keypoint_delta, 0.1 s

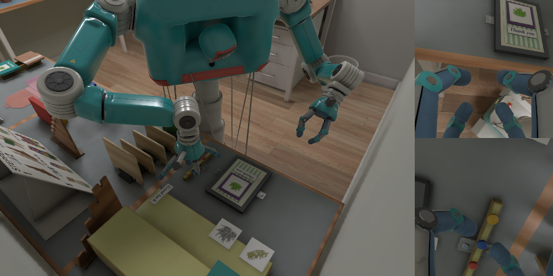R -71 651 560, -2 100 1, -44 -2 90, 23, tips 0 -18 111, 96 0 109, 0 18 111, -96 0 109. L 281 592 625, -56 66 -51, -73 -68 -7, 39, tips 0 26 123, 26 0 123, 0 -26 123, -27 0 123. Camera 691, -2 68 73, 100 3 0

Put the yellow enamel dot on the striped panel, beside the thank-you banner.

R491500499502499502496499500t500500500i500500500m500500500r500500500 L500500500504503500497497500t500500500i500500500m500500500r500500500
